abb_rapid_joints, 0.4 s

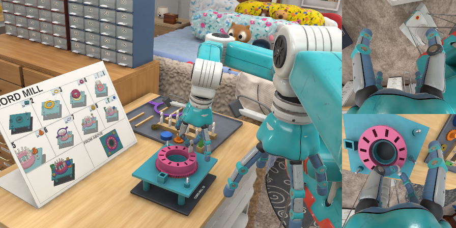R joints 69 71 -55 135 -93 99 51, 357 -278 869, 8 -13 -99, -90 -44 -1, 10, tips 0 -12 123, 77 0 122, 0 11 123, -76 0 121. L joints 107 62 -58 125 -57 99 3, 304 160 1045, 0 0 -100, 0 -100 0, 126, tips 0 73 123, 73 0 123, 0 -73 123, -73 0 123. Torso joints 335. Base. Camera 520 581 1380, -10 -89 -44, -99 9 5
T_ROB_R: MoveAbsJ [68.8,71.5,-55.4,134.7,-93.4,99.5,50.9], vmax, fine, tool0;
T_ROB_R: g_MoveTo 10.1;
T_ROB_R: Set_thumb [0.0,-12.2,122.8];
T_ROB_R: Set_index [76.8,0.0,121.6];
T_ROB_R: Set_middle [0.0,11.3,123.0];
T_ROB_R: Set_ring [-75.8,0.0,121.4];
T_ROB_L: MoveAbsJ [106.8,61.8,-57.7,125.3,-56.6,99.1,2.6], vmax, fine, tool0;
T_ROB_L: g_MoveTo 126.1;
T_ROB_L: Set_thumb [0.0,72.7,123.1];
T_ROB_L: Set_index [72.8,0.0,123.1];
T_ROB_L: Set_middle [0.0,-72.8,123.1];
T_ROB_L: Set_ring [-72.8,0.0,123.1];
Set_torso [335.0];
Set_base [0.0,0.0,0.0];

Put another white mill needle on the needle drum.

T_ROB_R: MoveAbsJ [68.8,71.4,-55.4,134.5,-93.4,99.5,50.8], vmax, fine, tool0;
T_ROB_R: g_MoveTo 24.7;
T_ROB_R: Set_thumb [0.0,-18.9,123.2];
T_ROB_R: Set_index [88.6,0.0,114.7];
T_ROB_R: Set_middle [0.0,19.0,122.8];
T_ROB_R: Set_ring [-89.7,0.0,113.3];
